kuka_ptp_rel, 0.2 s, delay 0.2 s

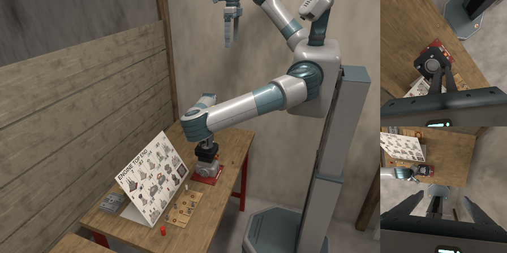R joints 133 24 -90 103 -47 97 -98, 436 -61 706, 0 0 -100, 0 -100 0, 128. L joints 76 45 -96 124 -108 82 -38, 470 197 227, 1 0 -100, -87 48 -1, 11. Torso joints 927. Base. Camera 64 1199 977, 39 -77 -50, -90 -42 -6

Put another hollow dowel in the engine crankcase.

R: PTP_REL {A1 0.17, A2 0.13, A3 0.10, A4 0.31, A5 0.13, A6 -0.05, A7 0.21}
L: PTP_REL {A1 -0.07, A2 -0.01, A3 -0.06, A4 0.42, A5 -0.40, A6 0.06, A7 0.35}
L: GRIP(26.9)
